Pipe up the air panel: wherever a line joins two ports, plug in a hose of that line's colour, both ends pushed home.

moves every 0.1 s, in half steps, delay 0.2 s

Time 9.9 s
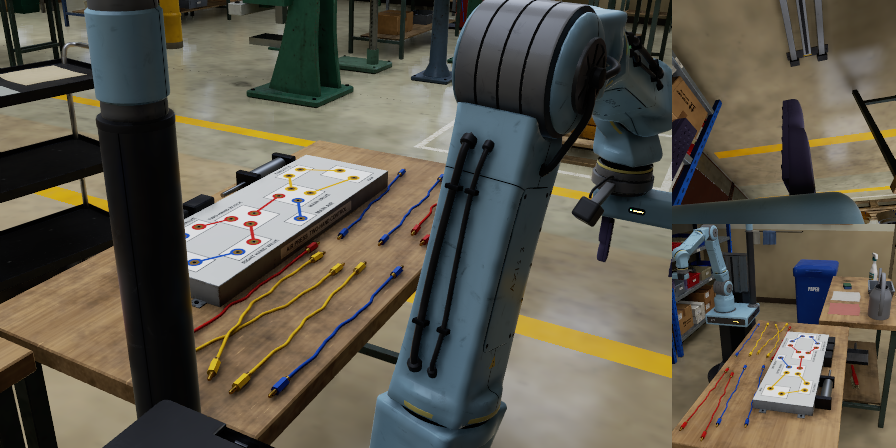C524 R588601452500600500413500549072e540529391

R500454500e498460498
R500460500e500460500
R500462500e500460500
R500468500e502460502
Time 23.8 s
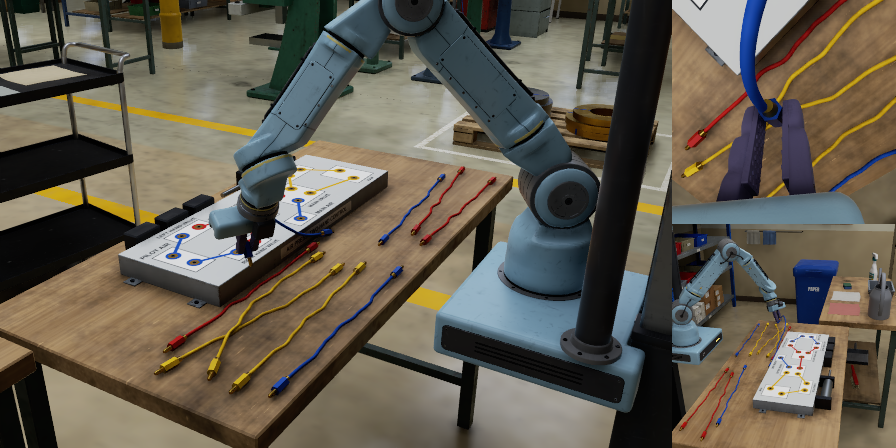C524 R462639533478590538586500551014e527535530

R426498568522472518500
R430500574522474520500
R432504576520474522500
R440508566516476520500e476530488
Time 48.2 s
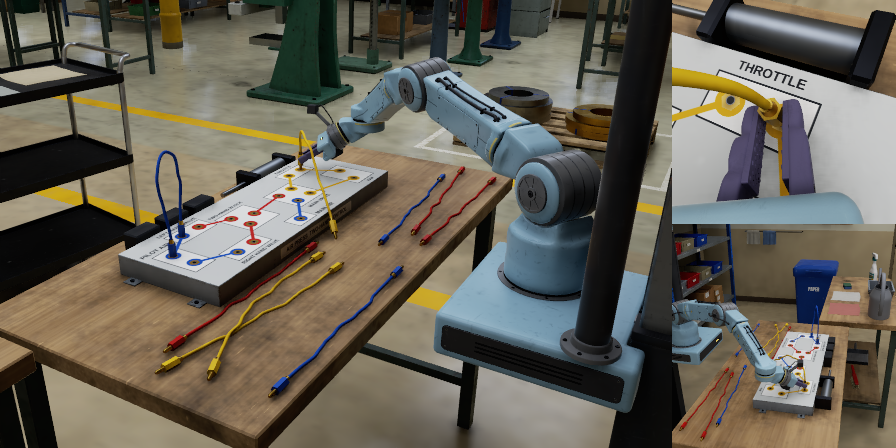C524 R478651688416553500499500600014e548587621

hold
hold
hold
R500520498
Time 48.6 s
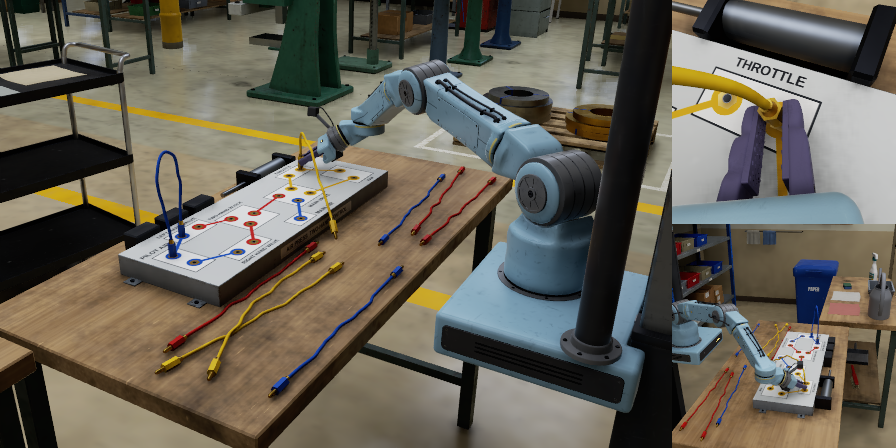C524 R478652688415553499499500600014e548589621

R500530498
R500542498
R500550498
R500550498
R500542498
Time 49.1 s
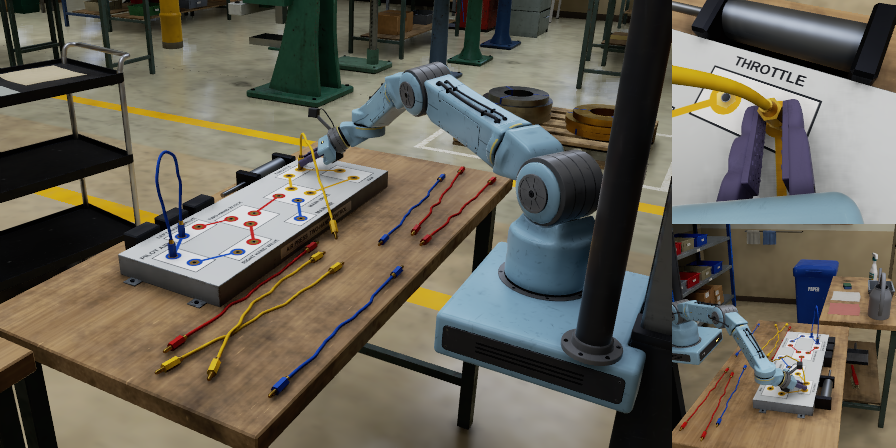C524 R478653688414552500499500600014e548590622

R500530498
R500516498
R500504498
R502494498
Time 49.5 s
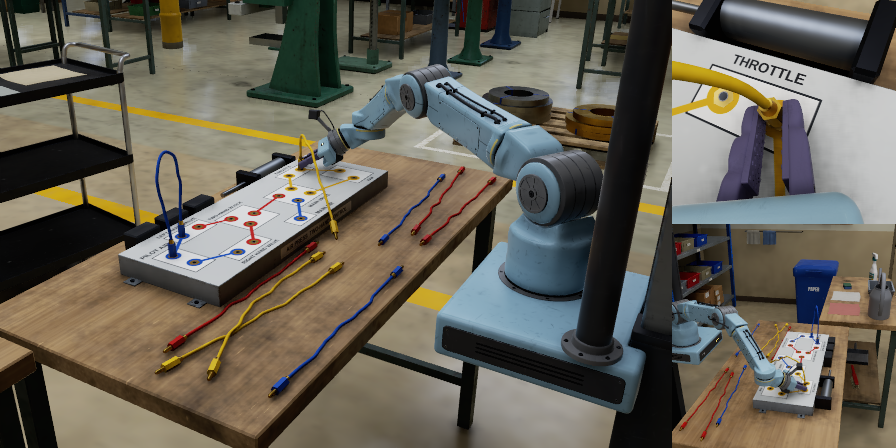C524 R478654688414551499499500600014e548591622

R502492498
hold
hold
R502492498500500498512
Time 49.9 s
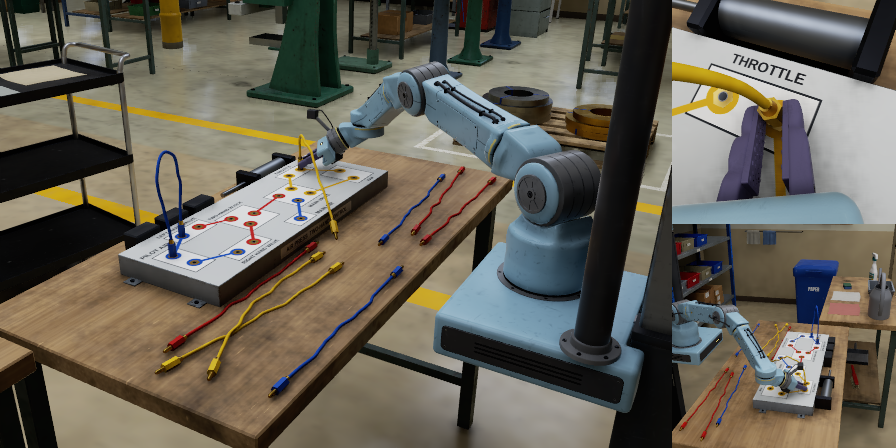C524 R477654688416554500499500600014e548590621

hold
hold
hold
R508488500
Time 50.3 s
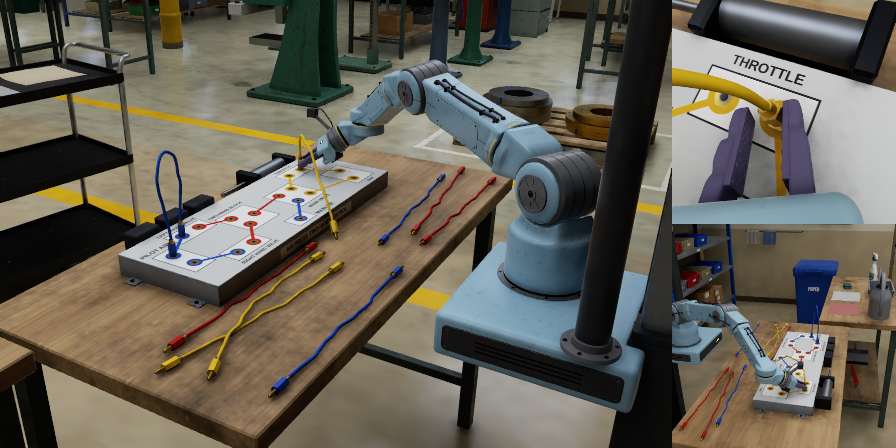C524 R478653688416554500500499600026e548589621

R518466502
R532446502498506496500
R540438500498518488500
R540446480498526482500
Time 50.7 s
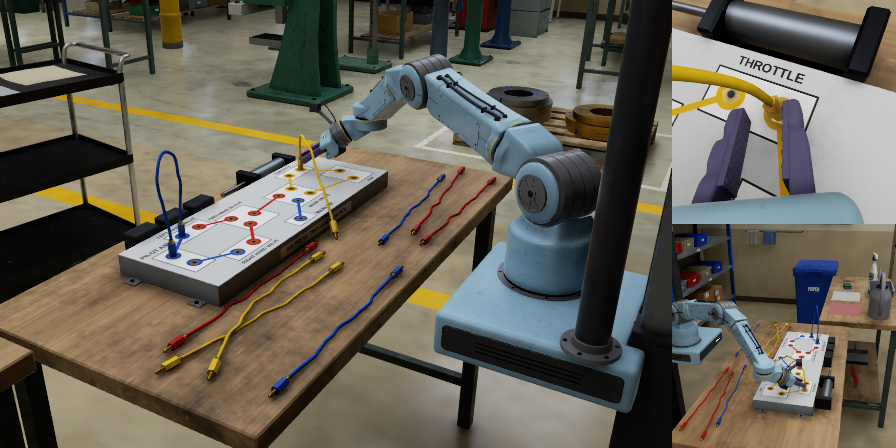C524 R480648688416555500500500600026e549586621

R534466452496526480500
R528486434494528480500
R524496422492530480500
R522500416492530480500
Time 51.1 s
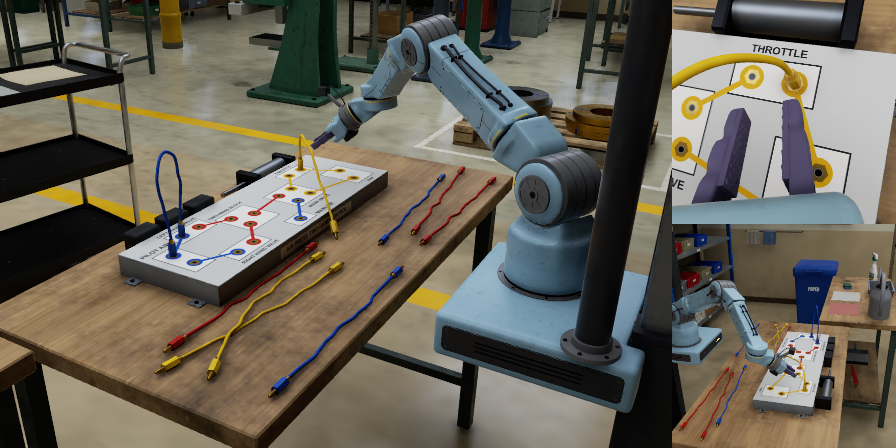C524 R489639681425565513518501598026e547565611

R520504416492530480500
R518506416490530480500
R516508416488530480500
R516508416486530482500
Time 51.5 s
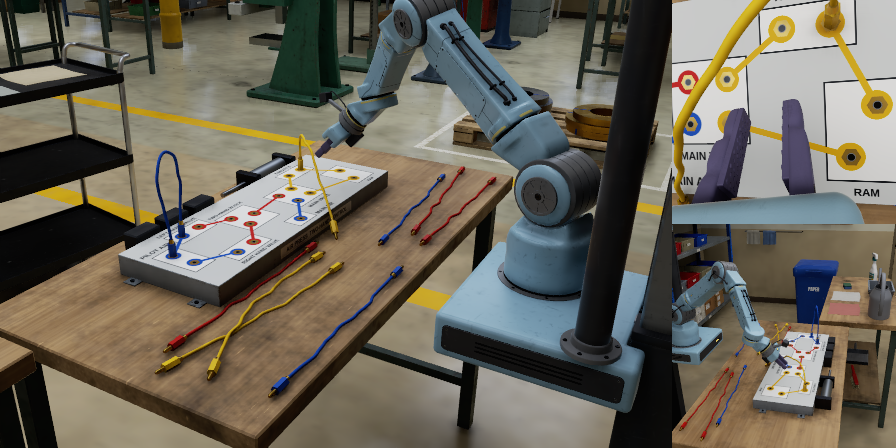C524 R494639663440576525541503591026e542548594

R516506416486530484500
R518506416486530484500
R518508416484530484500
R516510416484532486500
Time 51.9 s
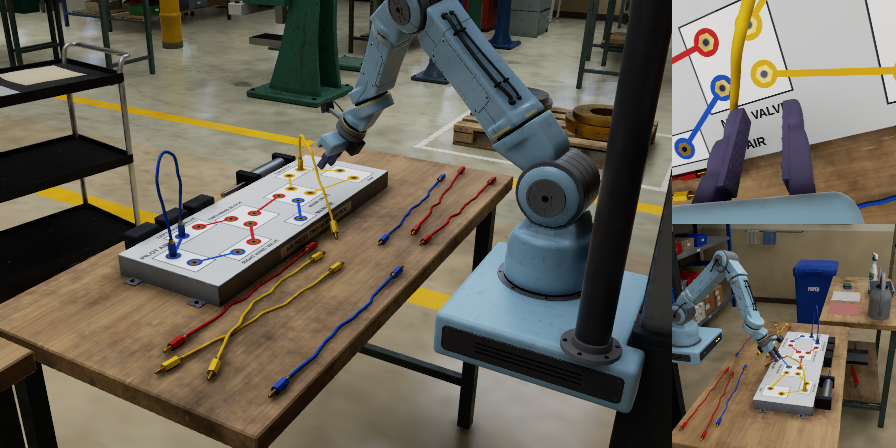C524 R497640644456585528561506579026e538539579

R516510418484532488500
R516514420482530488500
R516516424480530488500
R514518434480530490500
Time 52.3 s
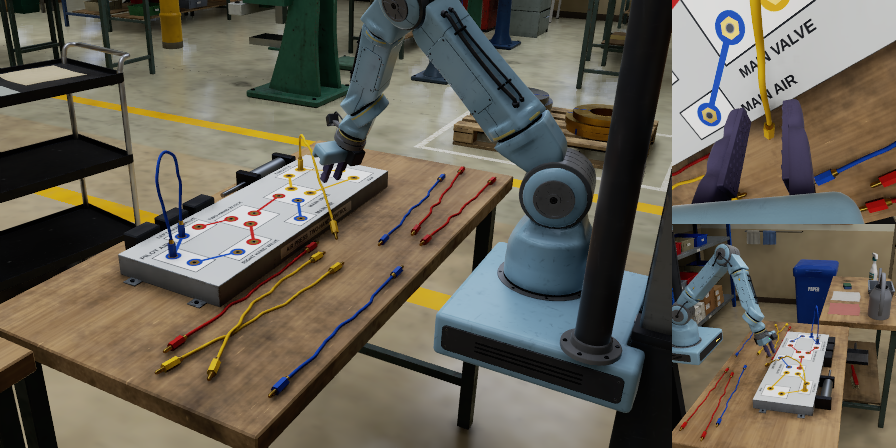C524 R502643624473593525580508559026e532535561

R510520448482532492500
R508518462484528494500
R504510480490514496500
hold
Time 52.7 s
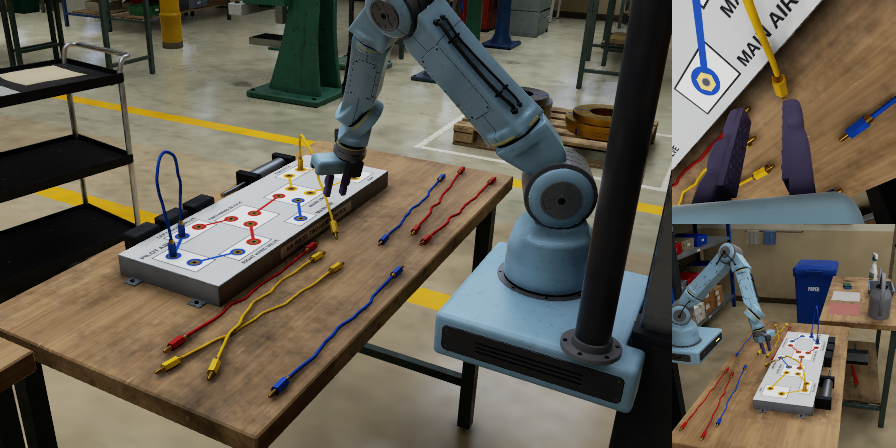C524 R504646613482597517591509541026e528536553

hold
hold
R498530502494498502500
R496558502490496504500
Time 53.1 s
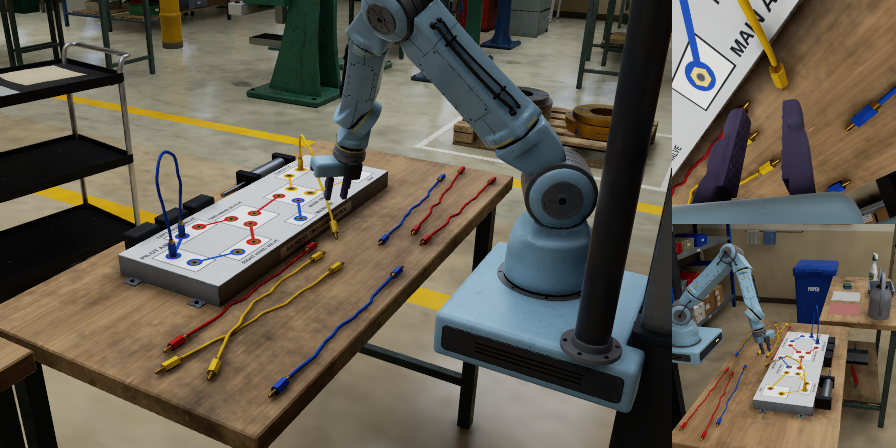C524 R504647611484598515592509537026e526537551

R496564504488496502500
R498554500488496502500
R496542500490496504500
R498532502492498502500
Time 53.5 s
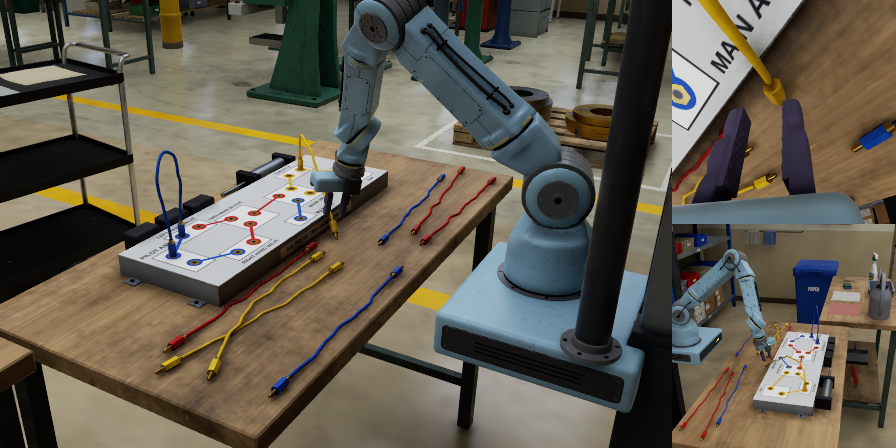C524 R504658612482598508591514539026e524543559

R498524500
R498518500
R500514500
R500510500
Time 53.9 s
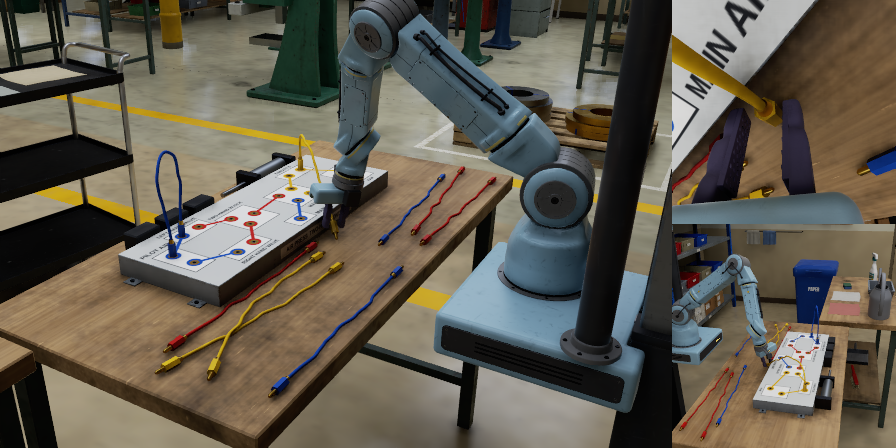C524 R503665612481598503590516540026e522548566

hold
hold
R500500500500500502474
hold
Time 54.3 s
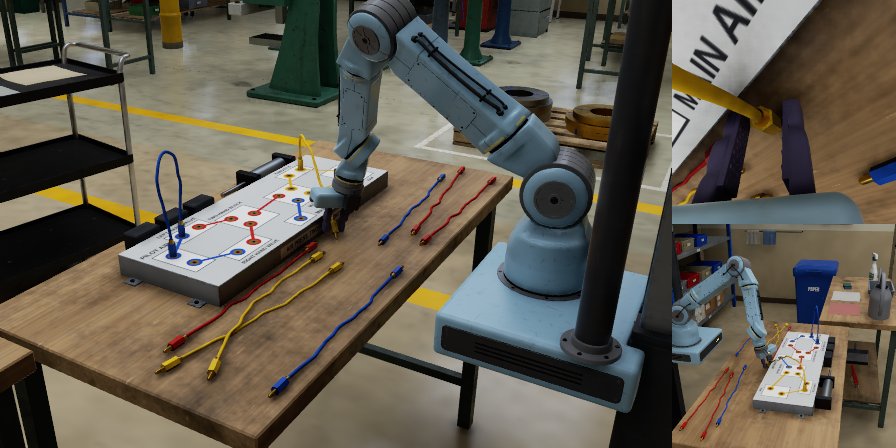C524 R503667612481598503590516540026e521549567

hold
hold
hold
hold
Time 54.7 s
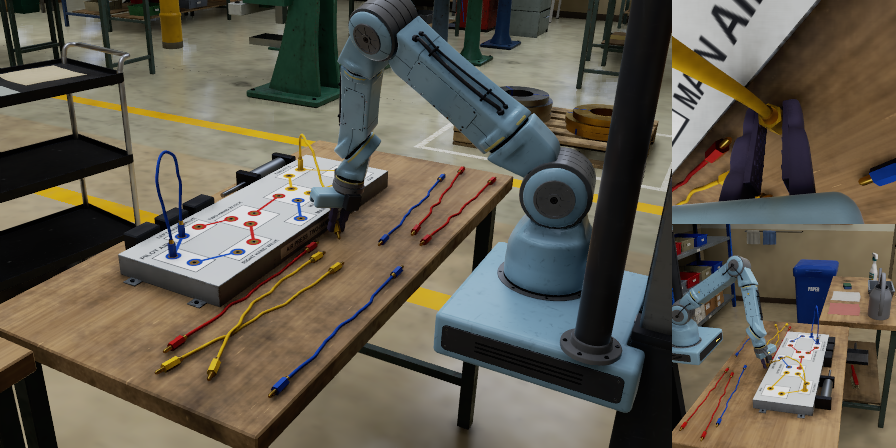C524 R503667612480598503590517540013e522549568

hold
hold
R500478502506496500500
R500454506510492502500
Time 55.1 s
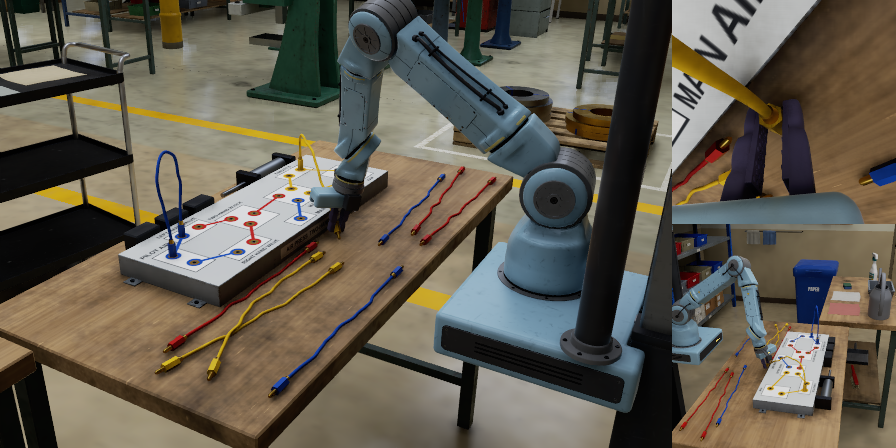C524 R503667612480598503590517540012e522549567

R502440524518488506500
R504438550524484508500
R506440570526482510500e534468508
R506444584528480510500
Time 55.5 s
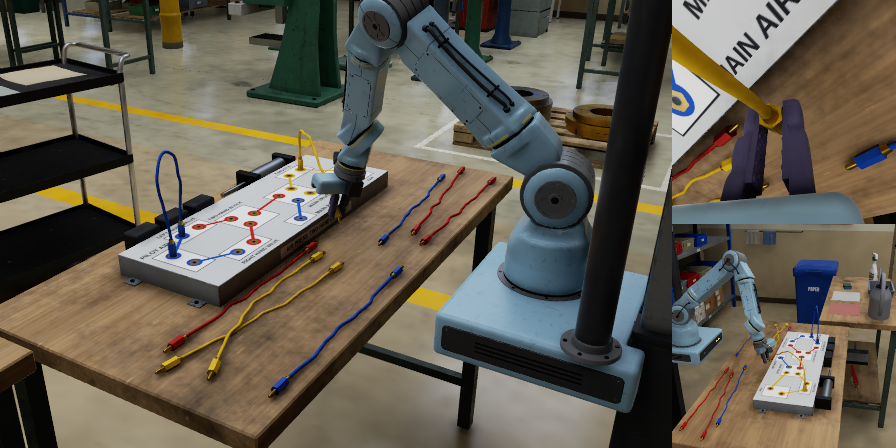C524 R503657615477597512587515548012e525543564

R506452592528480512500
R508458594526482514500
R508464596526482514500
R508470598526482516500
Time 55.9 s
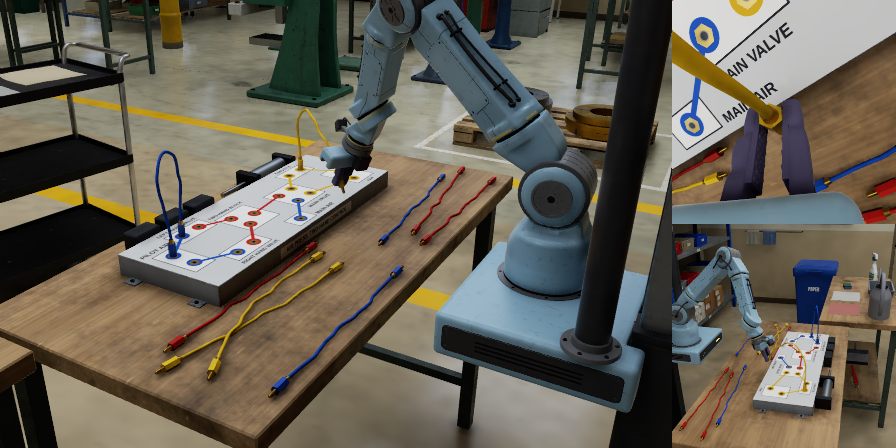C524 R505644637465589528576510564012e535537572

R508478598526482518500
R508484600524482518500
R508492602524482518500
R508498600522482520500
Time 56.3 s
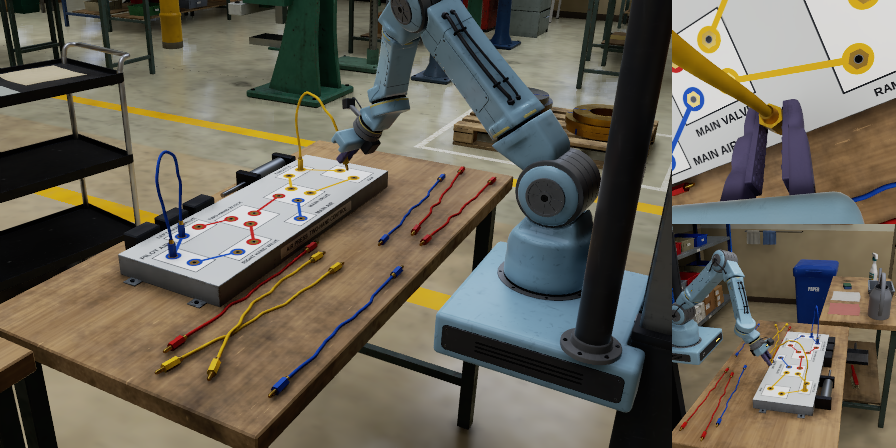C524 R507639658450577539566506575012e540541584

R502508596522482522500
R494516588520484522500
R484526566518484522500
R478532540516486520500
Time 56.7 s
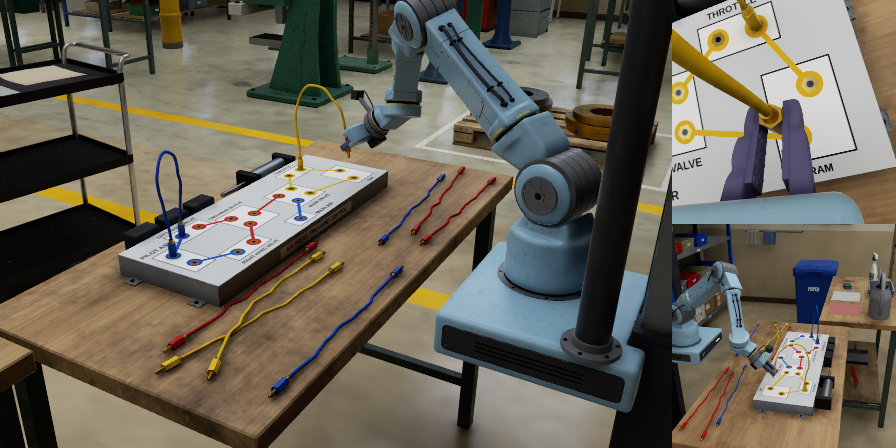C524 R507640680434562543555502583012e544553600

R478532522510492512500
R480526512
R488514504
hold
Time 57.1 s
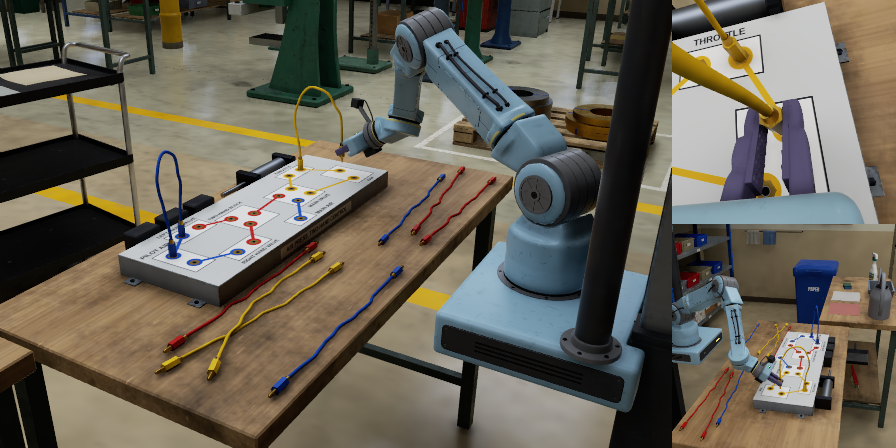C524 R503645686426552542550500587012e545561607

hold
hold
R500510498
R500518498
R500518498
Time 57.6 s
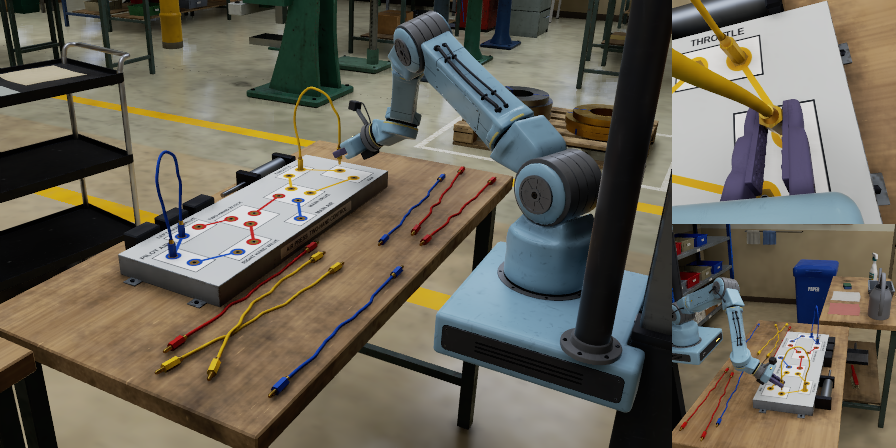C524 R502647687426552542550500587012e544563608

R500514500
R500516500
R500516500
R500518500
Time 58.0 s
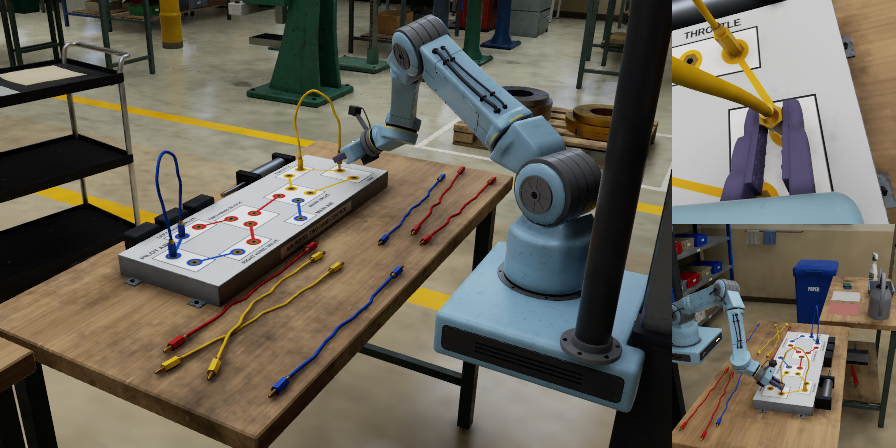C524 R502650686426552542550500587012e543565609

R498520498
R498516496
hold
R498516496
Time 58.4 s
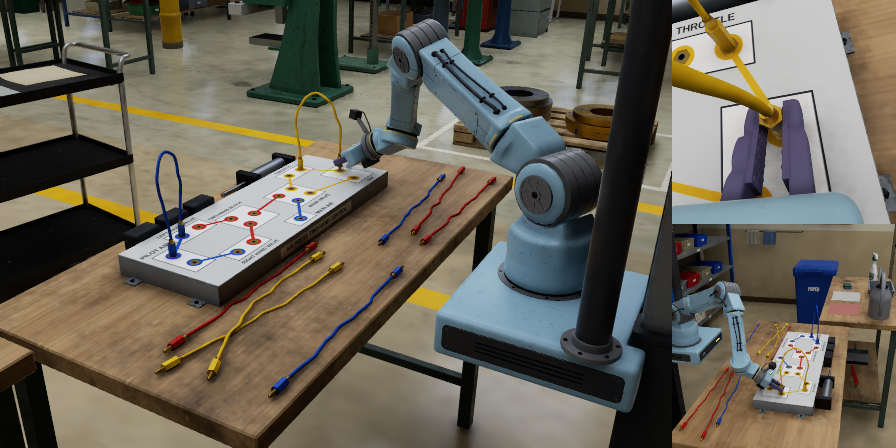C524 R503652687425551543550500587012e543567610

hold
R498510496498498500500
hold
R498514496
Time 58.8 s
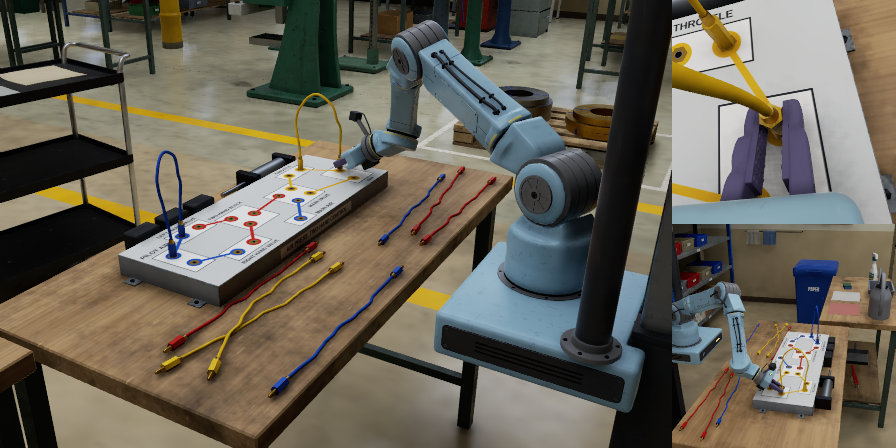C524 R503653687425551543550500587012e543568611

R498524498
R498536498
R498548498
R498552498
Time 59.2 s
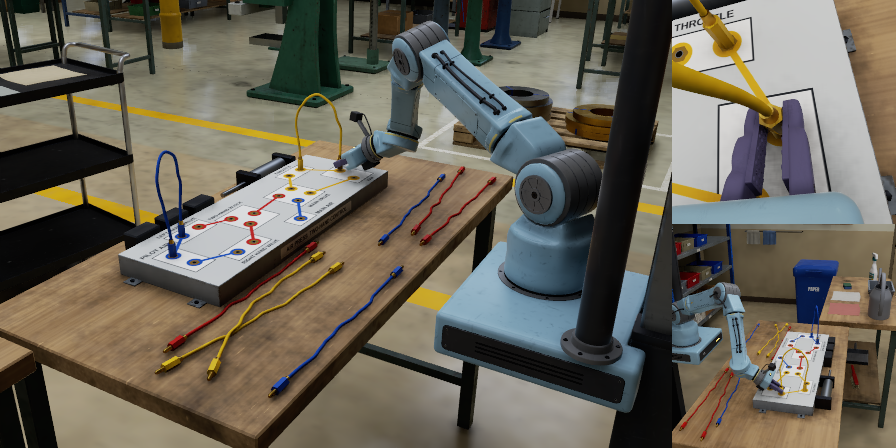C524 R503653687425550543549500587012e544569611

R498552498
R498538498
R498526498
R498512498
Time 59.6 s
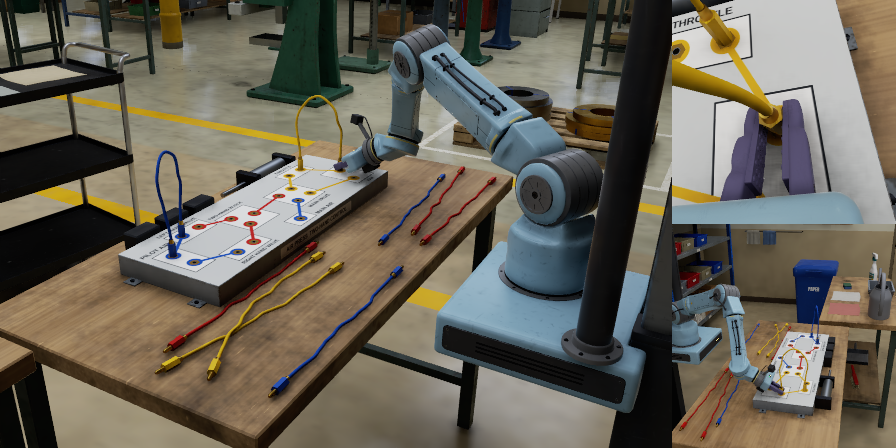C524 R503655687424549543549500587012e544570612

R498500498
R498494498
R500492498
hold
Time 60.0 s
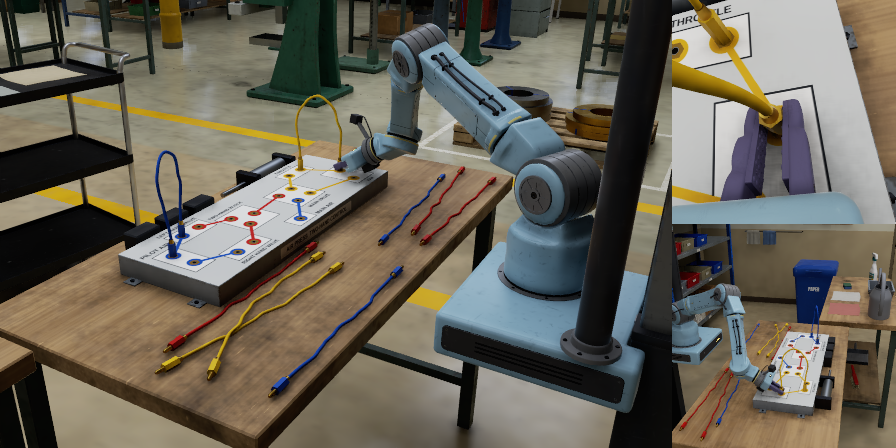C524 R503655687425550542549500587012e543569611

hold
R500504498
R500518498
R500534498
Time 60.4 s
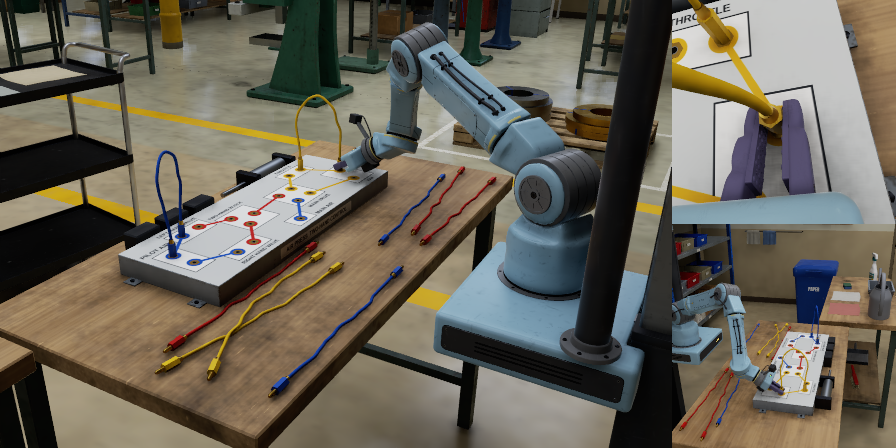C524 R503655687425551542549500587012e543569611

R500548496
R498552498
R498550498
R498534498
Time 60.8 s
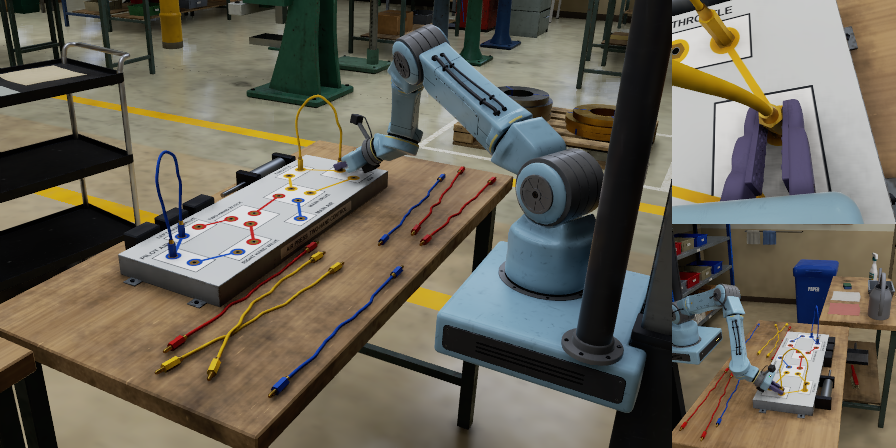C524 R503655687424549543549500587012e543570612

R498520498
R500518498
R500516498
hold
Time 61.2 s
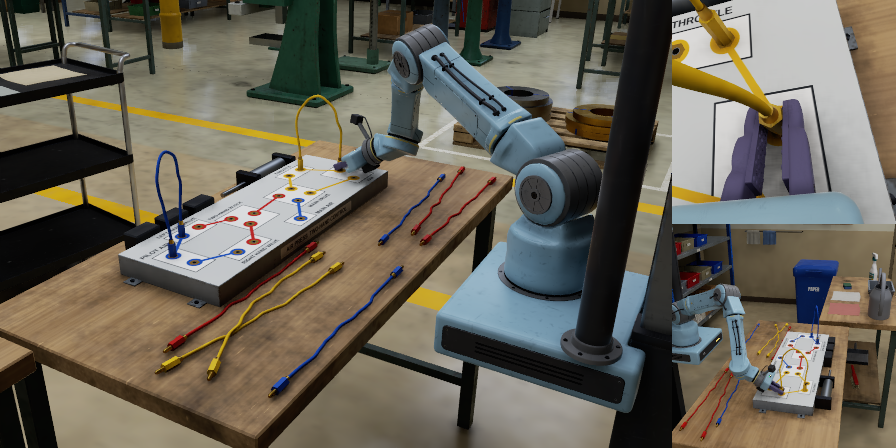C524 R503655687424549543549500587012e544570612

hold
R500512498
R500506498
R500502498
R500496498
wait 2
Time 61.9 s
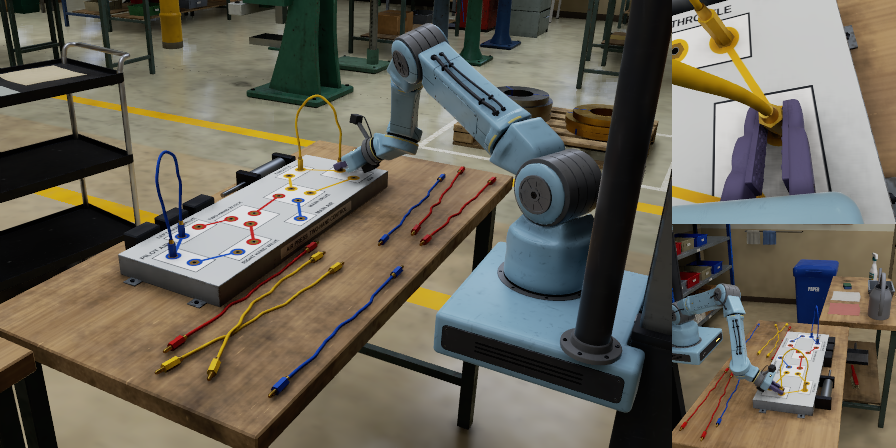C524 R503655687425550542549500587012e543569611

R500506498
R500520496
R500538496
R500556496
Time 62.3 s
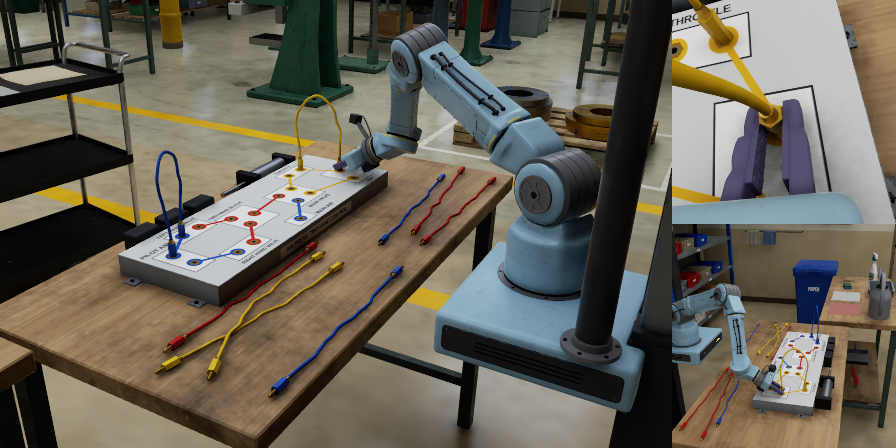C524 R502655687425551542549500587012e543569611

R500558498
R500556498
R498540496
R498522498
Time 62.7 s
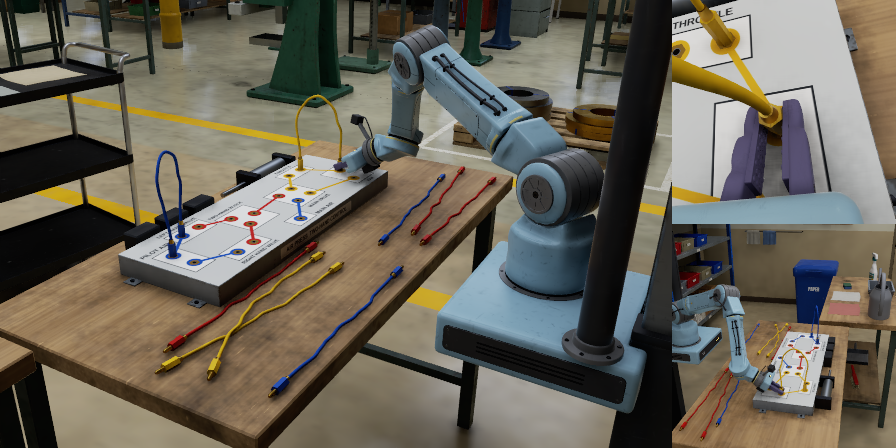C524 R503655687423548543549500587012e544571612

R500518498
hold
hold
R500512498
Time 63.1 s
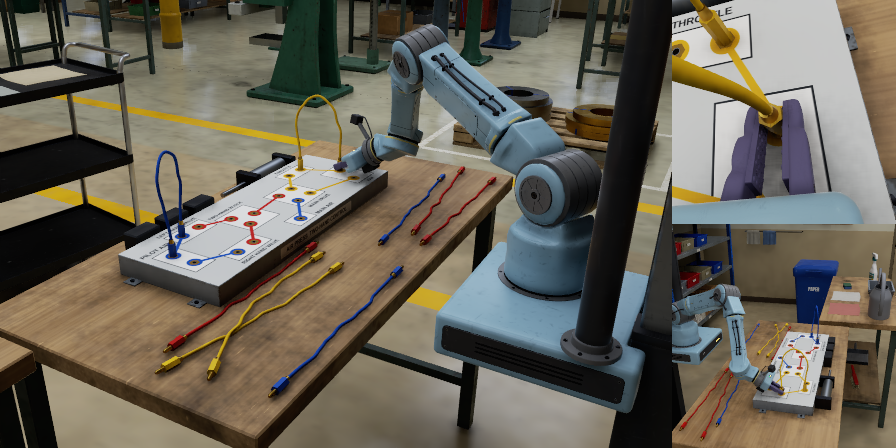C524 R503655687424549543549500587012e544570612

R500506498
R500502498
R500496498
hold
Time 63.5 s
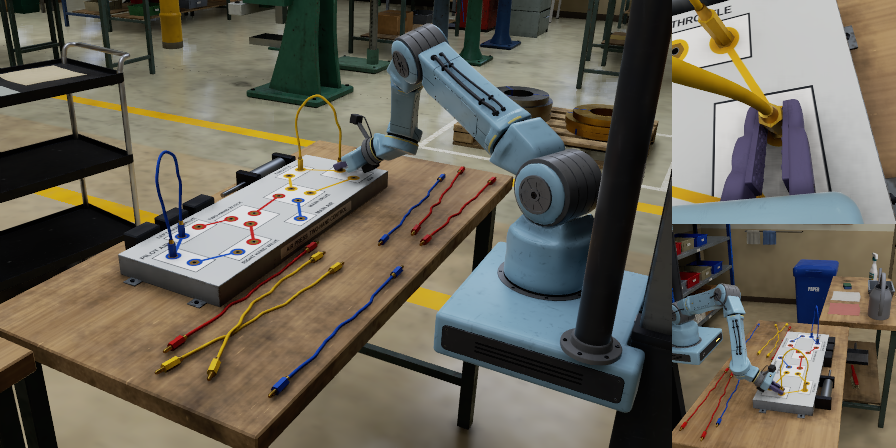C524 R502655687424550542549500587012e543570611

hold
R500496498500500498513
hold
hold
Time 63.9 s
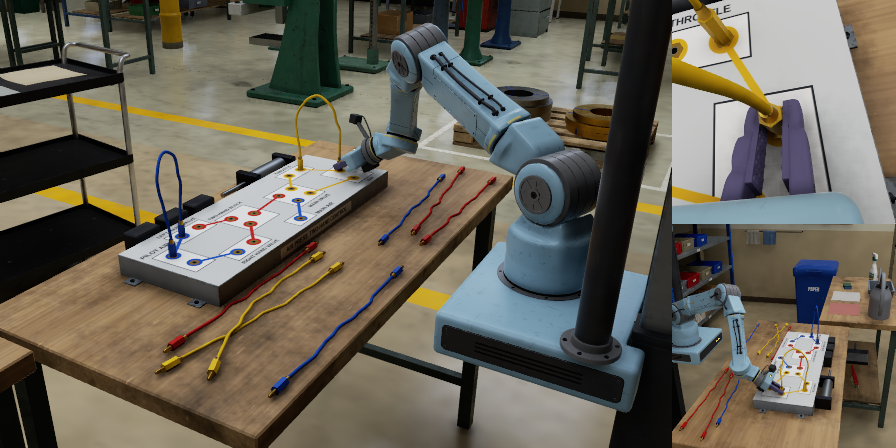C524 R502655687425551543549500587013e543569611

hold
R506488494
R520466490
R540448480496504496500
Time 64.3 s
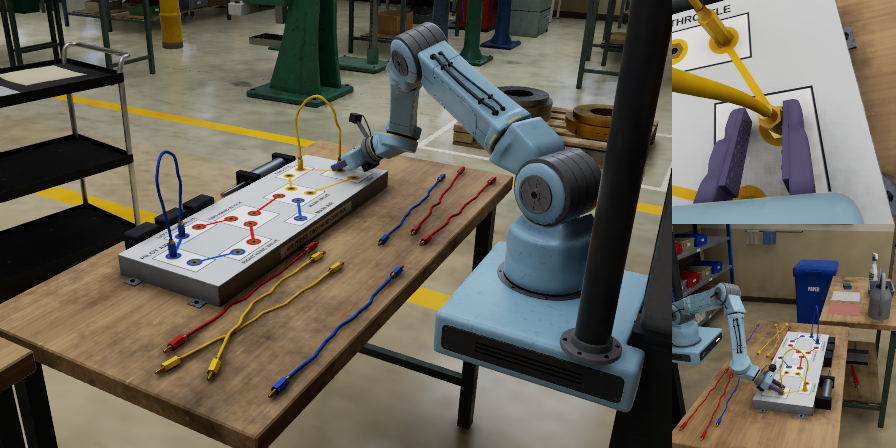C524 R503654686426551542549500587025e543568610

R562442470492514490500
R562446450490522486500
R550456428490524484500
R524470410488524484500
